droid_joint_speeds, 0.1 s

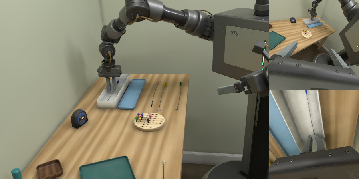R joints 117 9 128 97 45 22 -60, 478 -534 36, 0 0 -100, 70 -72 0, 15. L joints 86 61 -58 113 -57 43 -101, 456 200 290, -6 -88 -47, -100 5 4, 110. Torso joints 624. Camera 1101 671 650, -48 -77 -42, -82 56 -8

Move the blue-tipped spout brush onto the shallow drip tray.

[-0.05, 0.01, 0.02, -0.02, -0.01, -0.04, 0.01, 0.86, 0.00, 0.00, 0.00, 0.00, 0.00, 0.00, 0.00, 0.00, 0.000]
